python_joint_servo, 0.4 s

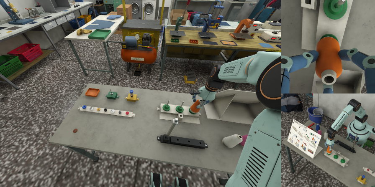R joints 11 26 95 3 50 7, 498 -95 926, 2 0 -100, 94 -33 1, 39, tips 0 -27 146, 25 14 146, -24 14 146. Torso joints 239. Base. Camera 51 222 1483, 65 10 -76, 15 -99 0
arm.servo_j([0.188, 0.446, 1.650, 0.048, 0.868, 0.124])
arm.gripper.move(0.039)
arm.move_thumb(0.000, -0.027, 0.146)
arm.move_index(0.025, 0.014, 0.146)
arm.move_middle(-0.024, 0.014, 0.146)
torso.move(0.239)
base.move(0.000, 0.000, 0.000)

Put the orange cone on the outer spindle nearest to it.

arm.servo_j([0.187, 0.458, 1.656, 0.049, 0.849, 0.123])
arm.gripper.move(0.041)
arm.move_thumb(0.000, -0.029, 0.146)
arm.move_index(0.027, 0.015, 0.146)
arm.move_middle(-0.026, 0.015, 0.146)
